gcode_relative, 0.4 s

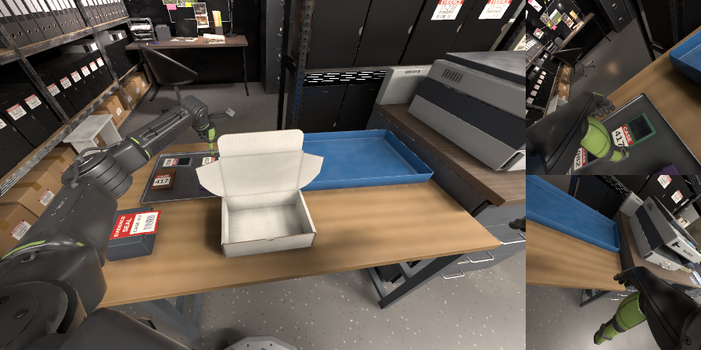R 406 -357 221, 0 0 -100, 100 0 0, 96, tips 15 -12 123, 21 106 124, 4 106 125, -13 107 122, -28 104 102. L 648 441 94, -1 0 -100, -89 -47 1, 74, tips 15 -2 124, 21 -91 125, 4 -91 125, -12 -92 122, -27 -93 108. Base. Head 20 43. Camera 99 28 549, 69 25 -68, 34 -94 0

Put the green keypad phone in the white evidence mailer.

T2 G91 G1 X-4.4 Y5.5 Z-64.9 A0.0 B0.0 C0.0 S74.5
